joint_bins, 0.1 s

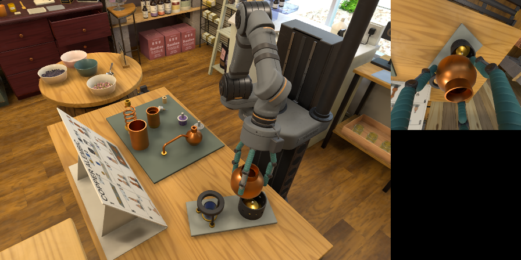R joints 20 -83 8 114 -26 51 0, 410 252 984, 24 15 -96, -83 54 -13, 97. Torso joints 706. Base. Camera 827 571 1641, -43 -61 -67, -83 56 1

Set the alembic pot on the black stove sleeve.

128 125 132 132 128 118 134 175 128 128 128 128
